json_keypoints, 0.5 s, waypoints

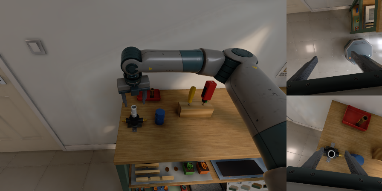R 603 -13 147, 32 -2 -95, 8 -100 4, 80. L 342 478 287, 0 0 -100, 0 -100 0, 128. Base. Head -6 36. Camera 141 -7 522, 81 -9 -58, -10 -99 0
{"right": {"points": [564.7, -10.9, 260.1, 599.5, 36.9, 144.4, 607.5, -62.4, 148.7]}, "left": {"points": [342.4, 478.4, 407.1, 342.1, 404.2, 287.2, 342.1, 552.2, 286.9]}, "base": [0.0, 0.0, 0.000], "head": [-0.105, 0.620]}

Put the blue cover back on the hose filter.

{"right": {"points": [587.4, -130.0, 258.9, 562.2, -90.9, 137.6, 622.8, -170.0, 140.4]}, "left": {"points": [342.7, 477.7, 407.2, 342.5, 403.6, 287.2, 342.5, 551.6, 287.1]}, "base": [0.0, -0.2, 0.000], "head": [-0.102, 0.620]}
